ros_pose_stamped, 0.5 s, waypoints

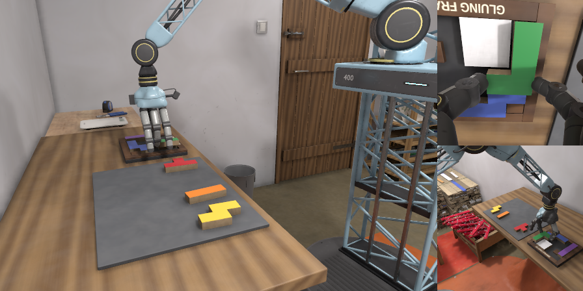R 703 -387 59, -1 3 -100, 11 99 3, 56, tips 0 -41 175, 30 94 176, 0 39 178, -30 95 176. Camera 989 606 357, -45 -84 -31, -88 48 -2
pose: {position: {x: 0.7028, y: -0.3871, z: 0.0585}, orientation: {x: -0.053, y: -0.998, z: -0.017, w: 0.007}}
gripper: {position: 0.0565}
thumb: {thumb_x: 0.0000, thumb_y: -0.0410, thumb_z: 0.1754}
index: {index_x: 0.0303, index_y: 0.0941, index_z: 0.1759}
middle: {middle_x: 0.0000, middle_y: 0.0388, middle_z: 0.1776}
ring: {ring_x: -0.0303, ring_y: 0.0948, ring_z: 0.1764}

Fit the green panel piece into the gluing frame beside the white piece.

pose: {position: {x: 0.7047, y: -0.3896, z: 0.0466}, orientation: {x: -0.053, y: -0.998, z: -0.018, w: 0.009}}
gripper: {position: 0.0413}
thumb: {thumb_x: 0.0000, thumb_y: -0.0191, thumb_z: 0.1704}
index: {index_x: 0.0303, index_y: 0.0942, index_z: 0.1758}
middle: {middle_x: 0.0000, middle_y: 0.0067, middle_z: 0.1685}
ring: {ring_x: -0.0303, ring_y: 0.0947, ring_z: 0.1764}
